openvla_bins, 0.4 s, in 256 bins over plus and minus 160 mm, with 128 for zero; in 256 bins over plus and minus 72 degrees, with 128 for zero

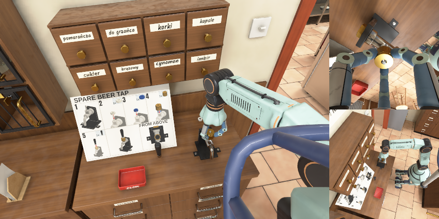R 184 96 757, 6 72 69, 28 65 -70, 28, tips 0 -22 146, 19 11 146, -19 11 146. Base. Camera 746, -6 -72 -69

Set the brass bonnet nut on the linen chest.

128 123 123 128 128 128 24 128 128 128 128 128 128 128 128 128 128 128 128
